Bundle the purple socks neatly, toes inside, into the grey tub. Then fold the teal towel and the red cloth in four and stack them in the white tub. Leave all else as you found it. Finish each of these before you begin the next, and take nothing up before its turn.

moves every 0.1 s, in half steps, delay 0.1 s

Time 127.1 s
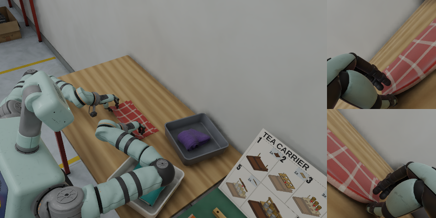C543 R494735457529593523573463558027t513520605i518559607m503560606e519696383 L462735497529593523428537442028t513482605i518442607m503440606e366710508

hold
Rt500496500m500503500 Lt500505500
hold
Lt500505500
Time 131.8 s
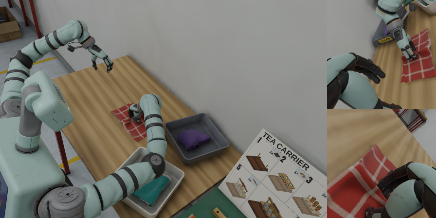C543 R489737482500600500438500578027t512519604i518558605m503558605e511702393 L447692516509600498404509525050t513492605i517430605m503429605e360685507

R504500491t500503500i500496500m500496500
R504500491t500503500i500496500m500496500
R504500491i500496500m500496500
R504500491t500503500i500496500m500496500
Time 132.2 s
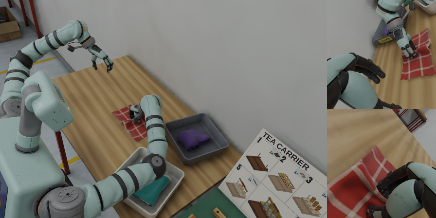C543 R489737481500600501438500578018t512523604i518554605m503553605e512702392 L447692516509600498404509525050t513492605i517430605m503429605e360685507

R503500492i500496500m500496500
R505500494t500503500i500495500m500496500
R504500491i500495500m500496500
Rt500503501i500495500m500496500
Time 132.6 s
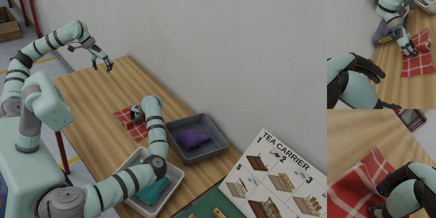C543 R490737480500600501438500578010t512526604i518549605m503549605e513702391 L447692516509600498404509525050t513492605i517430605m503429605e360685507

R502500494t500503501i500495500m500495500
Rt500504500i500494499m500495500
R501490496t500506500i500494499m500495500
R501468496t500507500i500494499m500494500
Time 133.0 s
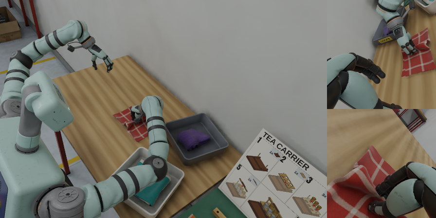C543 R490737479500600501438500578004t513528605i518545606m503544606e513702390 L447692516509600498404509525050t513492605i517430605m503429605e360685507

R501446496t500507499i499495498
R499438492i499497499m500497499
R497436483t501512496i499494498m501495497
R498428476t502517494i499490496m501494496
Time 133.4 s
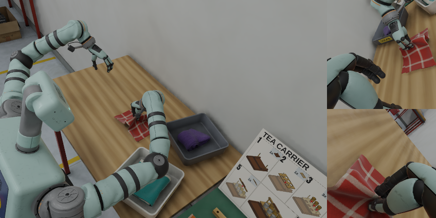C543 R491728479500600500438500578000t512529606i518543606m503542607e514697390 L447692516509600498404509525050t513492605i517430605m503429605e360685507

R498422469t502518494i498489495m501493496
R497420460
R495416456i498490496
R496414455
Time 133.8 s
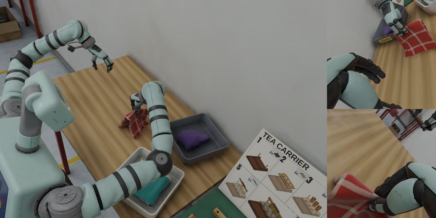C543 R490712473500600501438500578000t512530606i517542605m503542607e516688386 L447692516509600498404509525050t513492605i517430605m503429605e360685507

R496422458
R498436466
R498458479e499472492
R498480489
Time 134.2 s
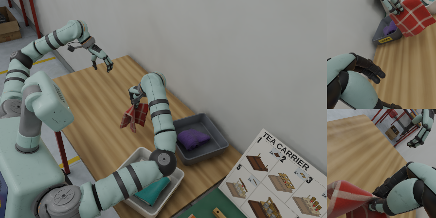C543 R489696464500600501438500578000t512530606i518541605m503542607e518679381 L447692516509600498404509525050t513492605i517430605m503429605e360685507

hold
hold
hold
hold
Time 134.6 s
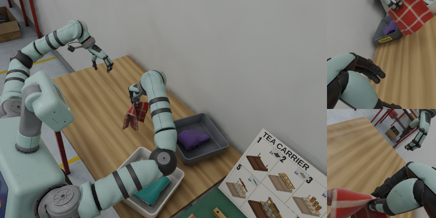C543 R489693463500600500438500578000t512530606i518541605m503542607e518677380 L447693516509600498404509525050t513492605i517430605m503429605e360685507

hold
hold
hold
hold
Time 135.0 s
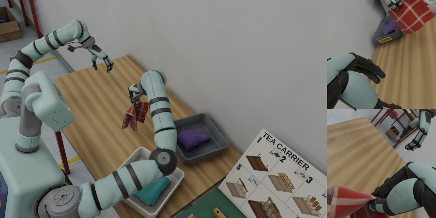C543 R489693463500600500438500578000t512530606i518541605m503542607e518677380 L447692516509600498404509525050t513492605i517430605m503429605e360685507

hold
hold
hold
hold
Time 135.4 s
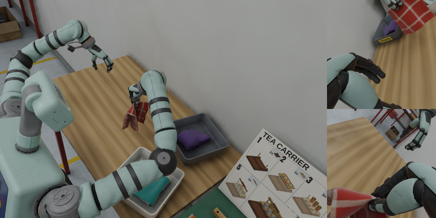C543 R489694463500600500438500578000t512530606i518541605m503542607e518677380 L447692516509600498404509525050t513492605i517430605m503429605e360685507

hold
hold
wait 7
R495498466502494501500
R489500435504490501500
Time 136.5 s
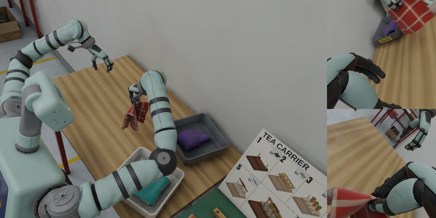C543 R489694463500600500438500578000t512530606i518541605m503542607e518677380 L447692516509600498404509525050t513492605i517430605m503429605e360685507

R486502411506486502500
R483502398508482503500
R483502395508482503500
R483502395506482502500
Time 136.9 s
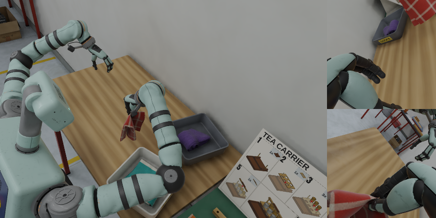C543 R486694446499600506430495572000t512530606i518541605m503542607e525680365 L447692516509600498404509525050t513492605i517430605m503429605e360685507

R481504394505482504500
R481504397503482502500
R485502412503484502500
R487500433503488502500
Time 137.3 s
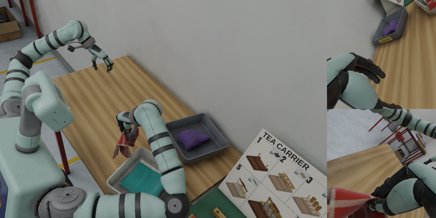C543 R482696424497599511422491562000t513530606i518541605m503542607e528684345 L447692516509600498404509525050t513492605i517430605m503429605e360685507

R493500462500492503500
hold
hold
hold
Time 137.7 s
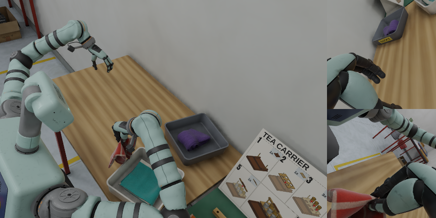C543 R481696415495599513419489557000t513530606i518541605m503542607e527685337 L447692516509600498404509525050t513492605i517430605m503429605e360685507

R498496496498500499500
hold
hold
R498498499
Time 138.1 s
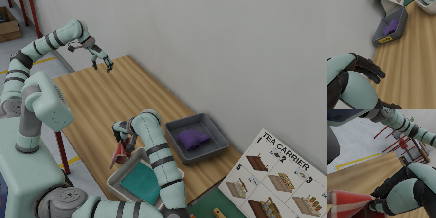C543 R481696415495599511418490557000t513530606i518541605m503542607e527685338 L447692516509600498404509525050t513492605i517430605m503429605e360685507

hold
hold
R521508481
R546520464
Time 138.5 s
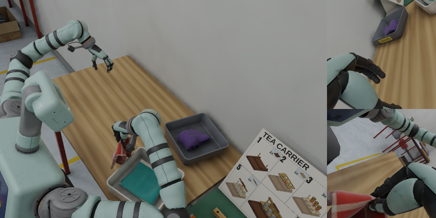C543 R481696415495599511418490557000t513530606i518541605m503542607e527685338 L447692516509600498404509525050t513492605i517430605m503429605e360685507

R562526453
R568528451
R568534451
R563538455
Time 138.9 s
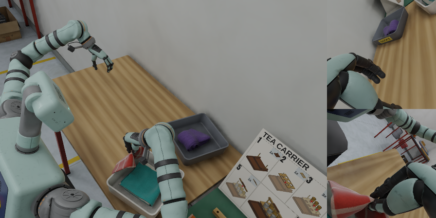C543 R491701408495599512419489557000t513530606i518541605m503542607e525688324 L447692516509600498404509525050t513492605i517430605m503429605e360685507

R551540461502500501500
R542542466502500504500
R536544472502500504500
R531546475504500505500
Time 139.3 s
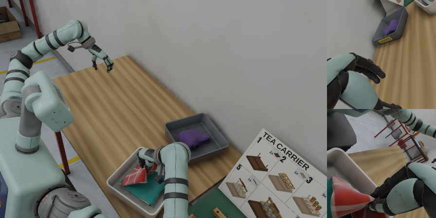C543 R505711398493599513419486557000t513530606i518541605m503542607e521690312 L447692516509600498404509525050t513492605i517430605m503429605e360685507

R528548479504500505500
R527548480502500504500
R525546479502500504500
R521540481503500502500e496528492
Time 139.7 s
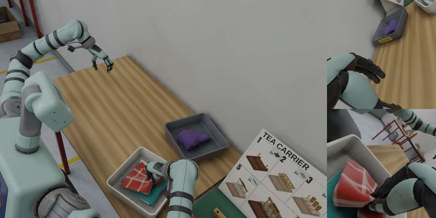C543 R512722394489598516419481556000t513530606i518541605m503542607e518693306 L447692516509600498404509525050t513492605i517430605m503429605e360685507

R512524487502500501500
hold
R498498499
hold
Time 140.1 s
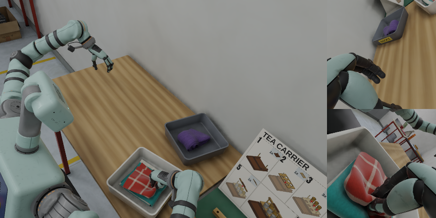C543 R515728391487598518420479556000t513530606i518541605m503542607e517696304 L447692516509600498404509525050t513492605i517430605m503429605e360685507

hold
hold
R498496499
R497496500
hold
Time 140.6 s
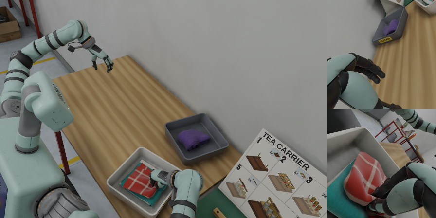C543 R515728391487598518420479556000t513530606i518541605m503542607e517696305 L447692516509600498404509525050t513492605i517430605m503429605e360685507

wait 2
Rt501516495i499492497m501494497
Rt501507497i499501499m500502498
Rt500496499i500512501m500513500
Rt500492499i500514501m500515500
Rt500490499i500517499m500512499
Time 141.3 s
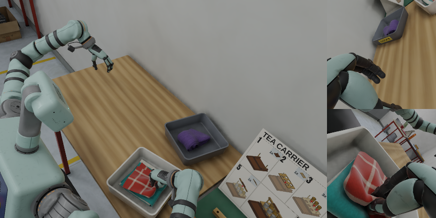C543 R515728391487598517420479556002t513530605i518544606m503546606e517696305 L447692516509600498404509525050t513492605i517430605m503429605e360685507

Rt500494500i500508499m500505499
Rt500498500
hold
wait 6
R505496494e502514504
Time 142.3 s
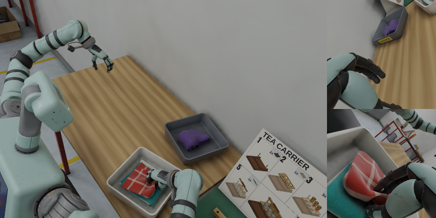C543 R515728391487598517420479556023t513522605i518557605m503557605e517696305 L447692516509600498404509525050t513492605i517430605m503429605e360685507

R515494486e502530504
R520494483e500544503
R523492482e502556511
R519482484500504497500e501542508
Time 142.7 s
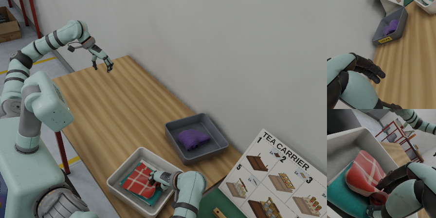C543 R518728389487598518420479556023t513522605i518557605m503557605e517701304 L447693516509600498404509525050t513492605i517430605m503429605e360685507

R511466488500510493500e498504499
R506452492498514489500e497474490
R503440492498518486500
R503436492496518485500
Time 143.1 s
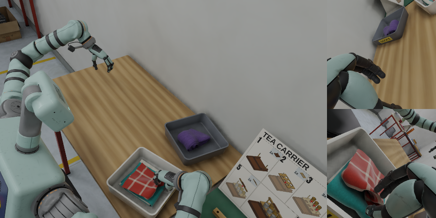C543 R522721387493598518423483561023t513522605i518557605m503557605e516703303 L447692516509600498404509525050t513492605i517430605m503429605e360684507

R506434492493518485500
R510428490489518485500
R515420486485518484500
R515422486483518485500
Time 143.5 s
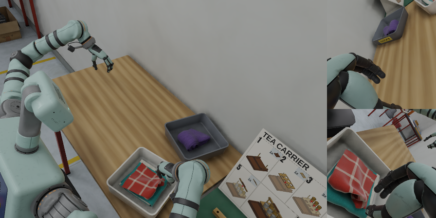C543 R523709385505599514430494571023t513522605i518557605m503557605e515690302 L447692516509600498404509525050t513492605i517430605m503429605e360685507

R512434487487516488500e520490534
R510456490492510491500e530528540
R506480495e520528527
hold
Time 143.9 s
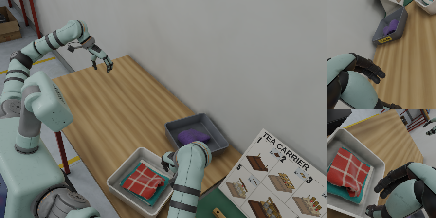C543 R527693382517599501440509579023t513522605i518557605m503557605e517686307 L447693516509600498404509525050t513492605i517430605m503429605e360685507

hold
hold
hold
hold
